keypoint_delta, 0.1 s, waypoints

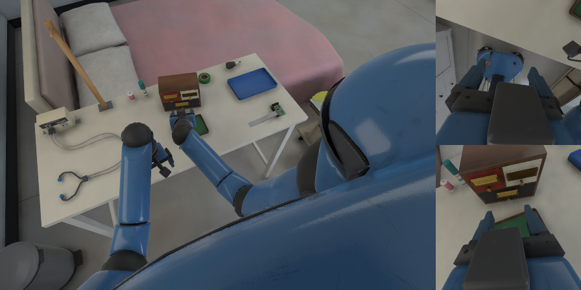R -149 755 585, -14 55 82, 98 0 18, 67. L -210 719 309, 0 100 0, 83 0 56, 94. Camera 836, 0 87 50, 100 0 0

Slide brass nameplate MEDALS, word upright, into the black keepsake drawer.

done
